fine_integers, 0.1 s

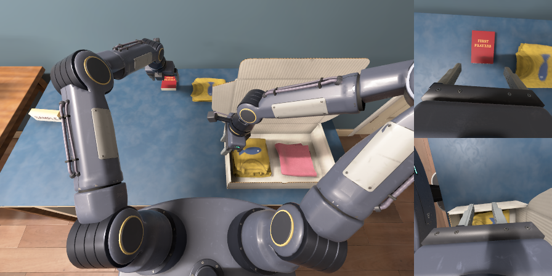R 351 -61 137, 1 26 -97, 100 -2 0, 41. L 721 191 97, 39 -1 -92, -4 -100 -1, 100. Base. Head 0 60. Camera 40 0 738, 49 0 -87, 0 -100 0
35083,-6084,13650,-21058,-20639,-2755,4054,72068,19086,9690,-30753,598,-6275,9962,0,0,0,-6,10512

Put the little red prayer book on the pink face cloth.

35088,-6074,13642,-21054,-20636,-2751,4054,74010,19175,8556,-30697,40,-6441,9962,2,14,0,-12,10511
